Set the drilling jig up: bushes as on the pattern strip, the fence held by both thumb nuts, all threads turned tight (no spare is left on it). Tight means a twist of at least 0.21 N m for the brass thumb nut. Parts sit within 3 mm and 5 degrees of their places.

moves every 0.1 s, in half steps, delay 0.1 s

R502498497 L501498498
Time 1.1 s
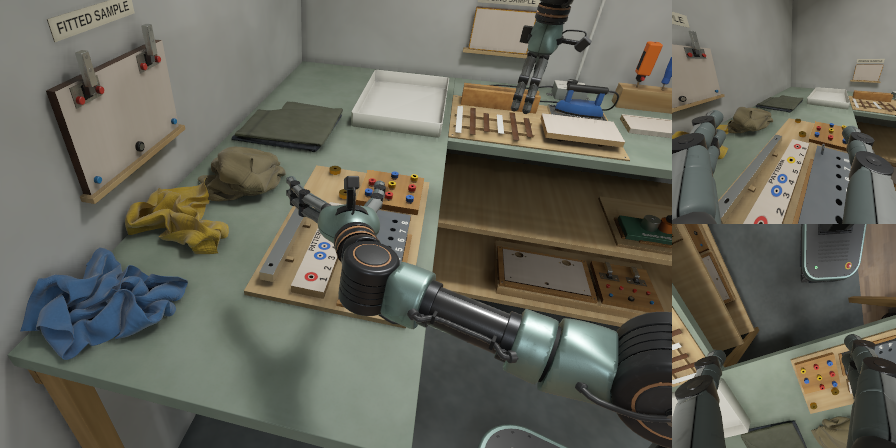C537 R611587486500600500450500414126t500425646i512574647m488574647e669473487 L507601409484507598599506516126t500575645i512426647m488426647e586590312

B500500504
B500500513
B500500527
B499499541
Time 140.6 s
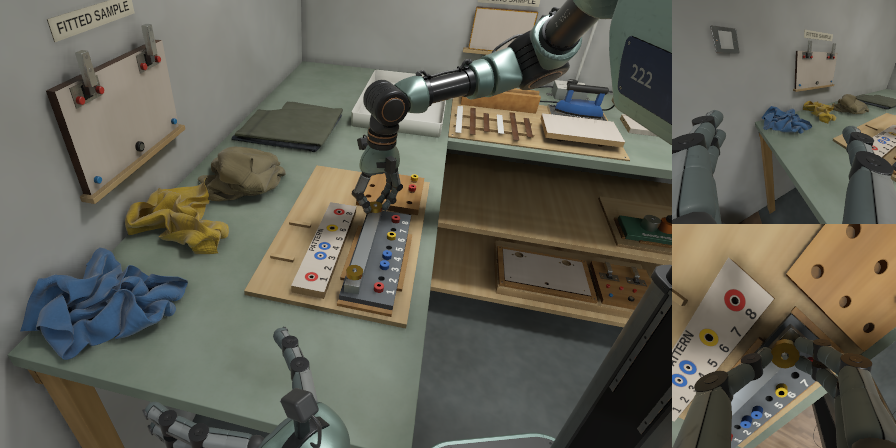C537 R530641457500600500586500550023t500479645i512520646m488519646e606565476 L479601318429507570570506571126t500575645i512426647m488426647e600590287

R503496499500494500500t500504499i500497499m500498500
R503494499500482500500t500499500i500499500m500499500
R504494498500446500500t500498500i500502500m500502500
R504494498500408500500t500497500i500503500m500503500
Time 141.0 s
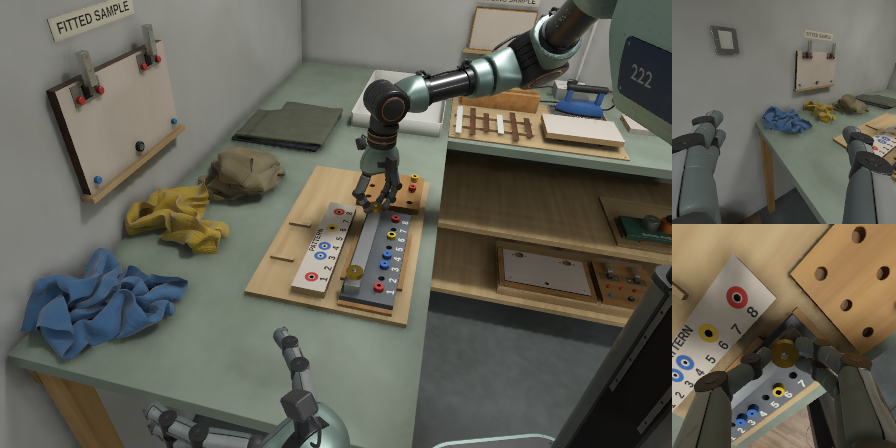C537 R530640457500600500576500565025t500478646i512520646m488519646e606565477 L479601318429507570570506571126t500575645i512426647m488426647e600590287

R503494499500388500500i500504500m500504500
R503496499500384500500t500498500i500502500
R503498499500386500500
R504498498500382500500t500499500i500501500m500501500
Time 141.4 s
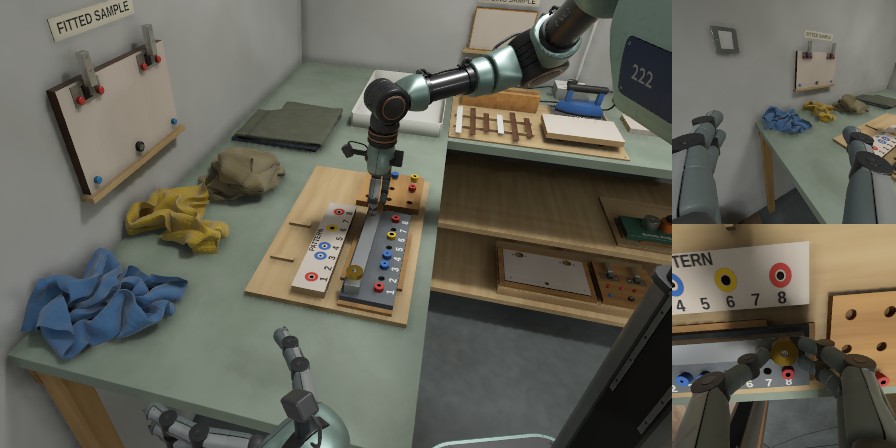C537 R531640457500600500506500600031t500475646i512523646m488523646e606565477 L479601318429507570570506571126t500575645i512426647m488426647e600590287

R504498498500384500500t500499500m500501500
R503498499500386500500m500501500
R503498499500382500500i500501500m500501500
R502498501499382502500
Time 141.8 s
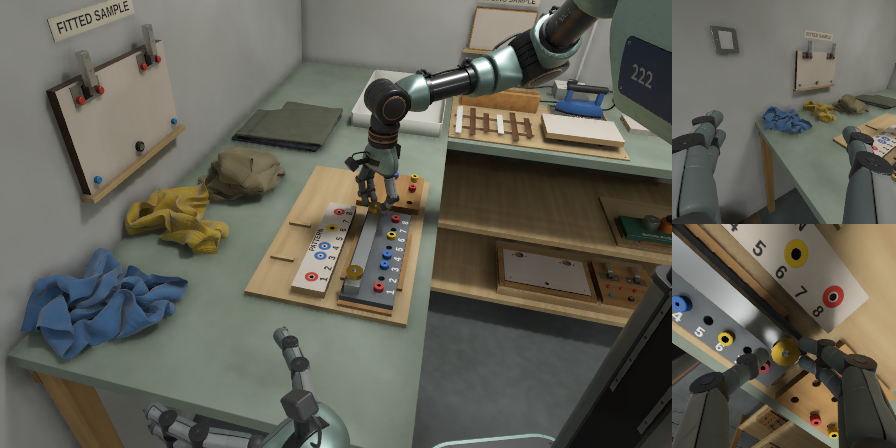C537 R531640457500600500430500571033t500474646i512524646m488524646e606565477 L479601318429507570570506571126t500575645i512426647m488426647e600590287

R502498501499386502500
R502498501500386500500m500501500
R503498499500382500500
R503498499500384500500
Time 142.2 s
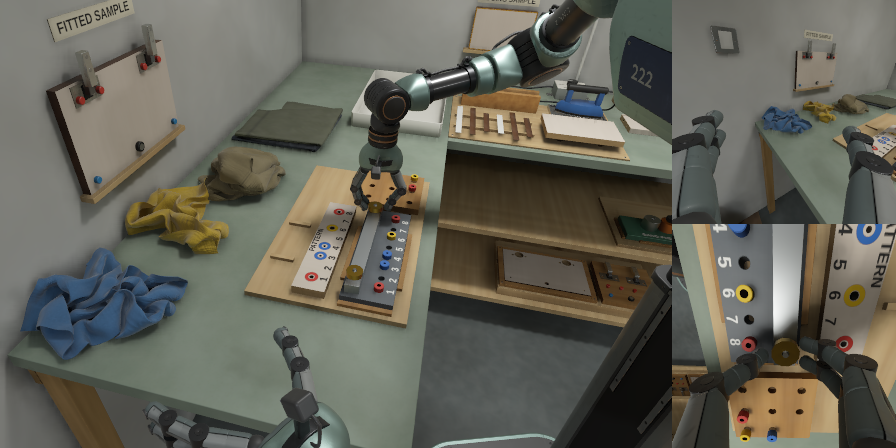C537 R531640457500600499400500497034t500474646i512525646m488525646e606564477 L479601318429507570570506571126t500575645i512426647m488426647e600590287

R502498501500382500500
R500498500500386500500
R500496500500382500500
R500496500500382500500
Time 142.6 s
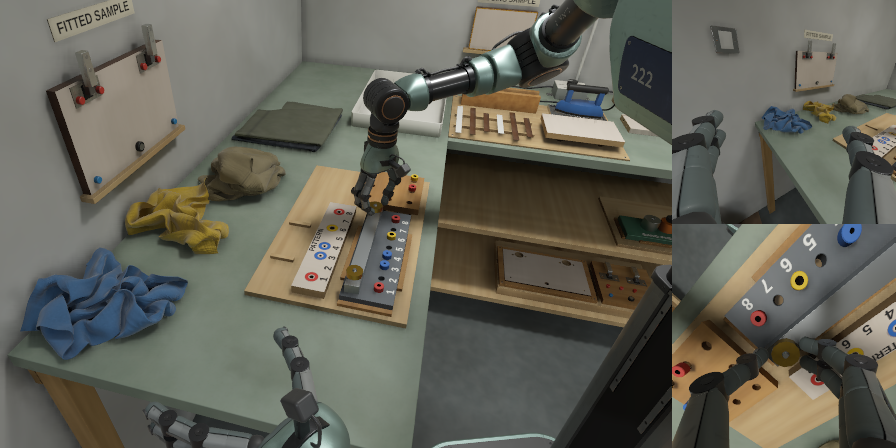C537 R531640457501600500435500424034t500474646i512525646m488525646e606565477 L479601318429507570570506571126t500575645i512426647m488426647e600590287

R501498498500384500500
R501498498500384500500
R503498499500384500500
R502498501500384500500
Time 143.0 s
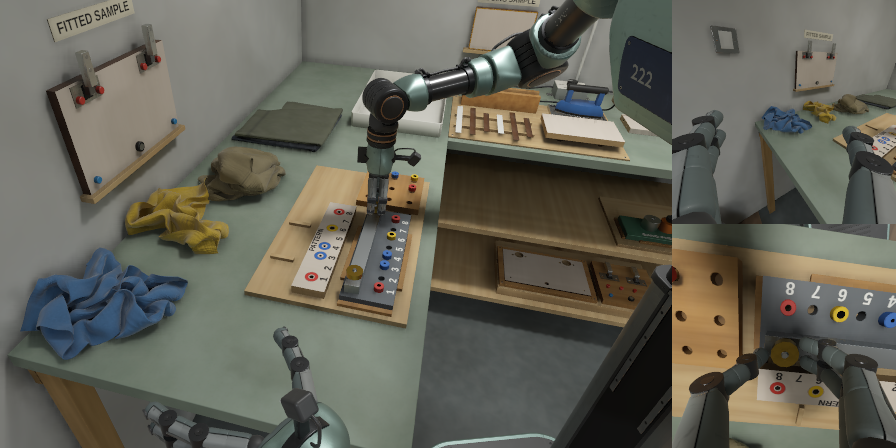C537 R530640457501600500513500401034t500474646i512525646m488525646e605565477 L479601318429507570570506571126t500575645i512426647m488426647e600590287

R501500498500384500500
R501500498499384502500
R501500498499384502500
R501500498500382500500
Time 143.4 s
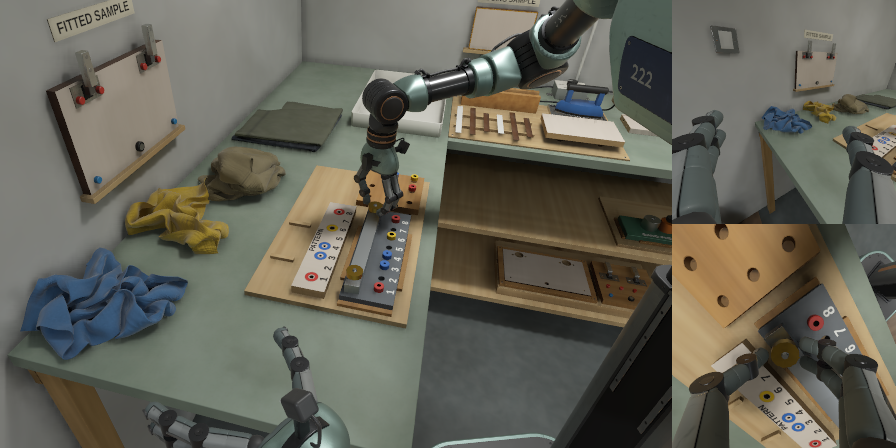C537 R530640457500600500583500444034t500474646i512525646m488525646e606565477 L479601318429507570570506571126t500575645i512426647m488426647e600590287

R502500497502386501500
R502498497502390501500
R502498497500430500500
R501498498
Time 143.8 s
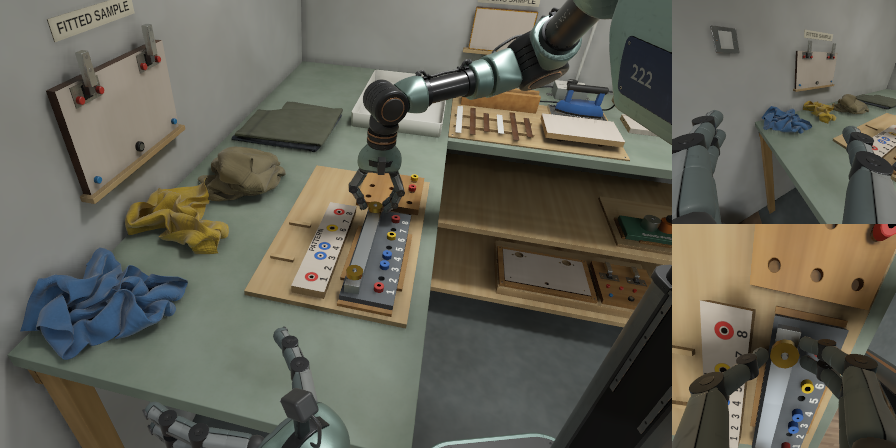C537 R530641457500600500599500510034t500474646i512525646m488525646e606566476 L479601318429507570570506571126t500575645i512426647m488426647e600590287

R503498499500496500500
hold
Rt500505500i500497500m500497500
R503498499500504500500i500496500m500496500
R503498499500510500500t500505500m500496500
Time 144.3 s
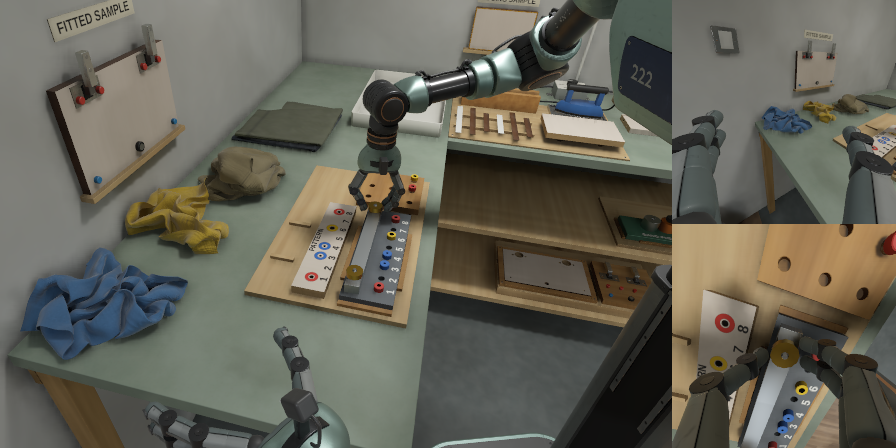C537 R530641457500600500599500512031t500476646i512524646m488524646e606566476 L479601318429507570570506571126t500575645i512426647m488426647e600590287

R503498499500520500500t500501500i500496501m500496501
R502498501500534500500t500503499i500499500m500499500
R502498501500566500500t500506498i500498499m500498499
R502498501500596500500t500508497i500497498m500496498
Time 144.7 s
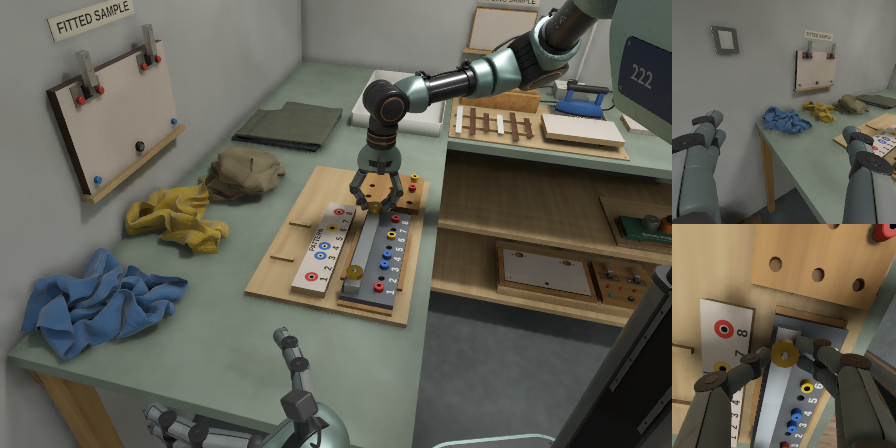C537 R530641457500600500600500492026t500478646i512520647m488521647e605566476 L479601318429507570570506571126t500575645i512426647m488426647e600590287

R503498499500612500500
R503498499500616500500t500508498i500495499m500495499
R503496499502618501500
R504496498502616501500m500494499
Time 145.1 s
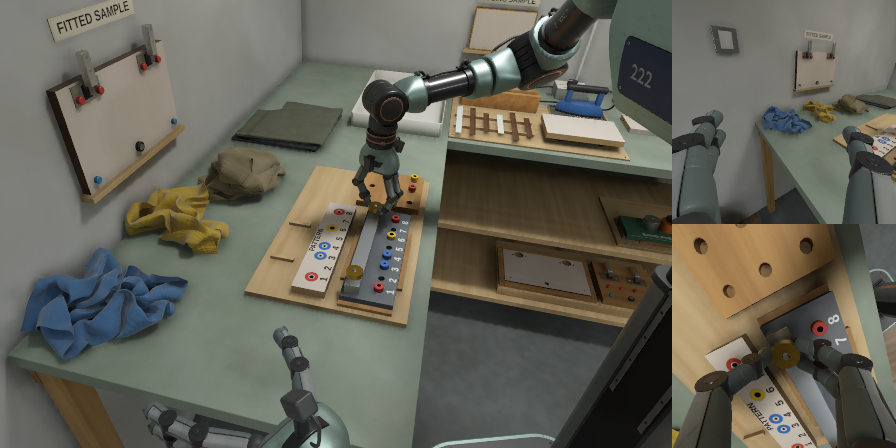C537 R530641457500600500564500423023t500480645i512520646m488521646e605566476 L479601318429507570570506571126t500575645i512426647m488426647e600590287

R504496498500616500500
R504498498500618500500i500494498m500494498
R503498499500618500500t500508497
R504496498500614500500
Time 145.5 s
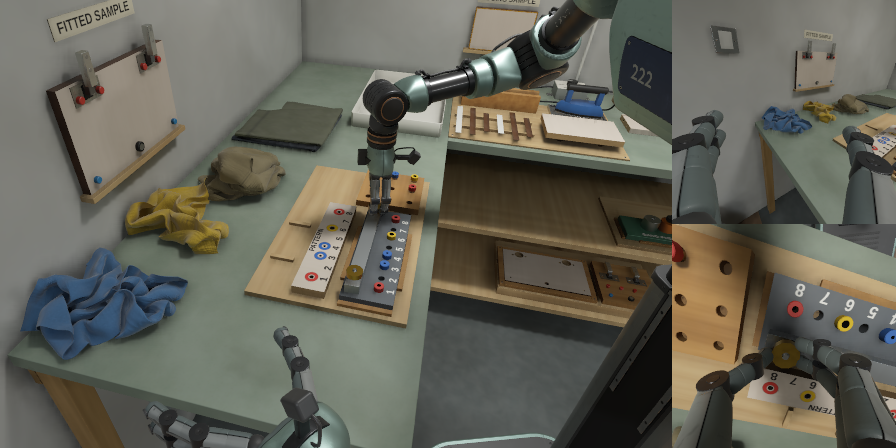C537 R530641457501600500486500401023t500480645i512520646m488520646e606565476 L479601318429507570570506571126t500575645i512426647m488426647e600590287

R503496499500596500500
R503496499500578500500
R503496499500572500500
R501496498502566501500
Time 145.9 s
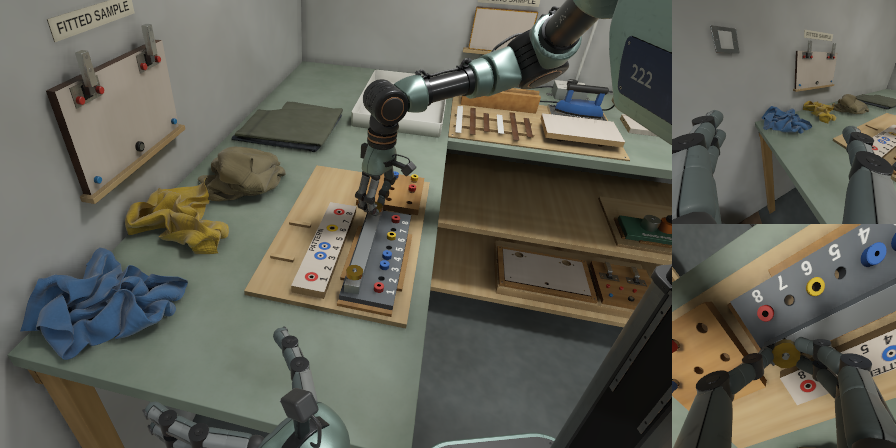C537 R531641457501600500429500430023t500481645i512520646m488520646e606565477 L479601318429507570570506571126t500575645i512426647m488426647e600590287

R501496498502566501500
R501496498499568502500
R503496499499568502500
R503496499500568500500
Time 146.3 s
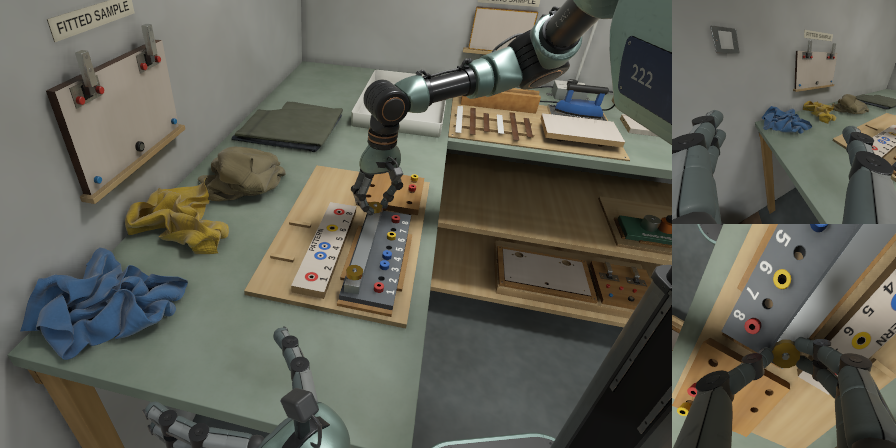C537 R531641457500600499404500472023t500480645i512520646m488520646e606565477 L479601318429507570570506571126t500575645i512426647m488426647e600590287

R501496498500566500500
R501496498500568500500
R503496499500568500500
R501496498500566500500
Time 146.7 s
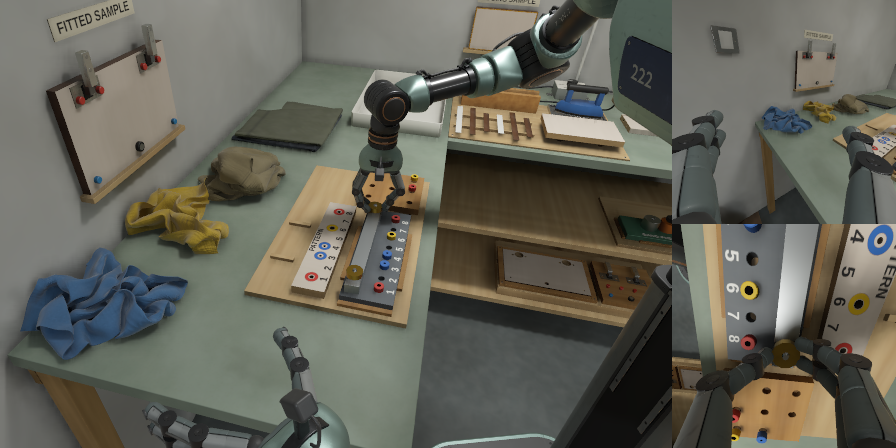C537 R531641457500600499402500519023t500480645i512520646m488520646e606565477 L479601318429507570570506571126t500575645i512426647m488426647e600590287

R501496498500566500500
R503496499502568501500
R503496499502566501500
R503496499500566500500
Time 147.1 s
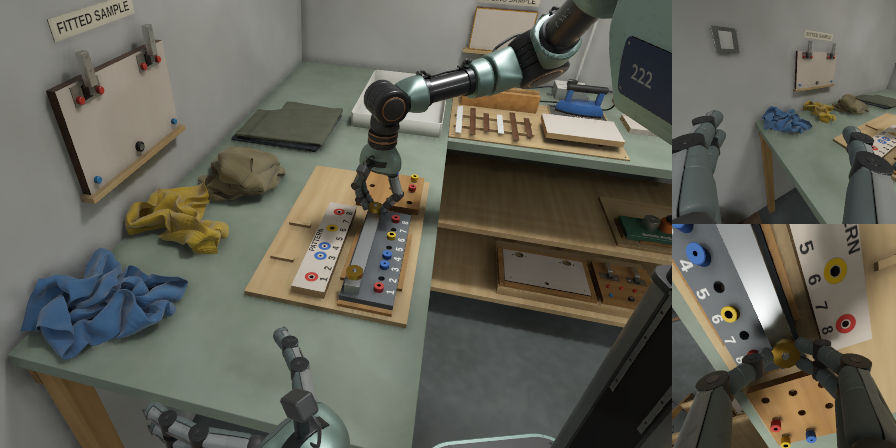C537 R531641456500600500422500563023t500480645i512520646m488520646e606565476 L479601318429507570570506571126t500575645i512426647m488426647e600590287

R503496499500566500500
R502496501500568500500
R503496499500568500500
R503496499500564500500
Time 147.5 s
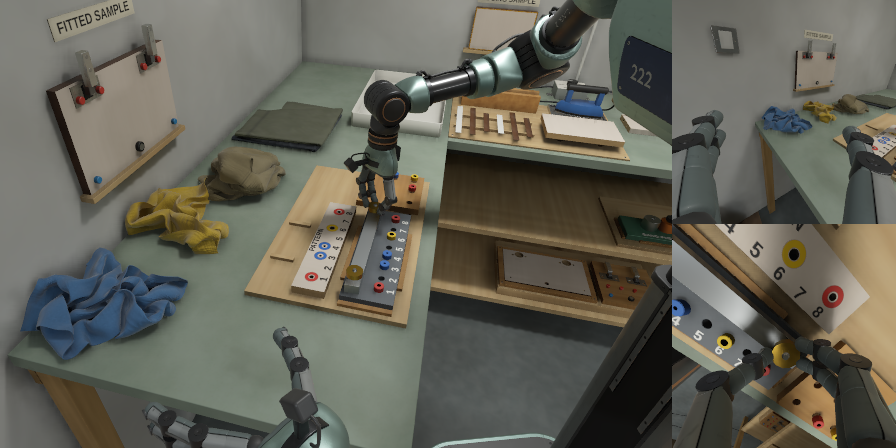C537 R530641456500600500460500591023t500480645i512520646m488520646e606565476 L479601318429507570570506571126t500575645i512426647m488426647e600590287

R503498499500484500500
R503498499500458500500
hold
hold
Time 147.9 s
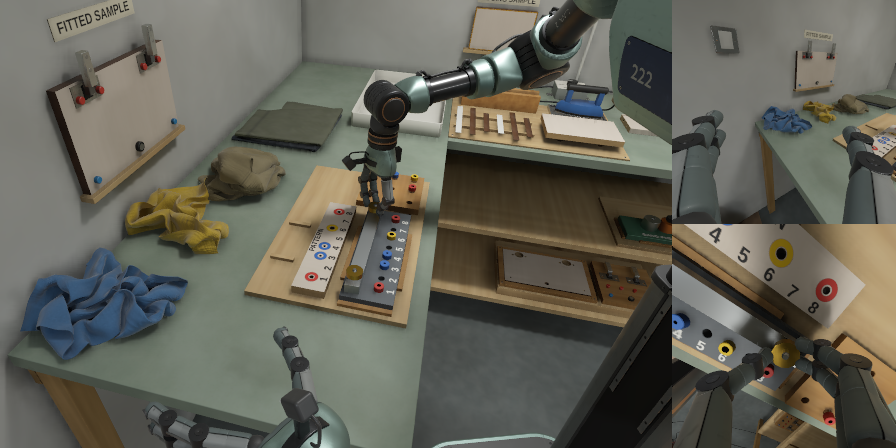C537 R531641456500600500459500591022t500480645i512520646m488519646e606565476 L479601318429507570570506571126t500575645i512426647m488426647e600590287

hold
R501498498500504500500t500511496i500492497m500494498
R501498498500510500500t500520492i500485495m500487496
R501498498500520500500t500528486i500478491m500481492
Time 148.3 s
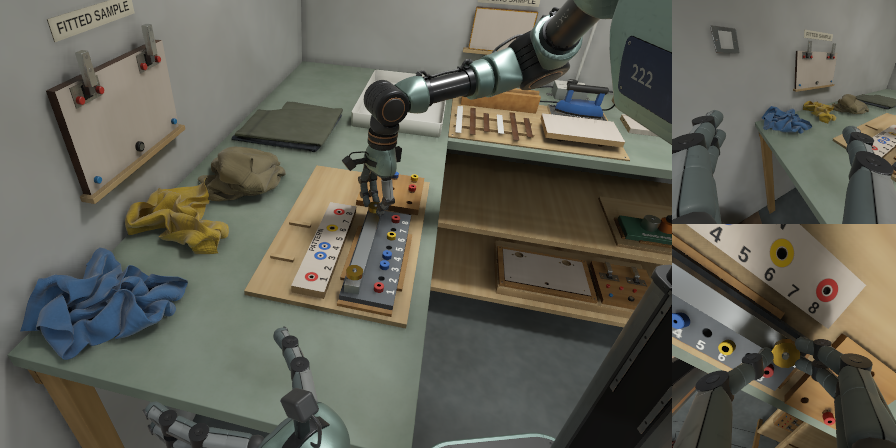C537 R531641456500600499462501592021t500481645i512520646m488519646e606566476 L479601318429507570570506571126t500575645i512426647m488426647e600590287

R501498498500530500500m500480492
R500498500500534500500t500528486i500478491
R502496501500534500500
R502496501502522501500
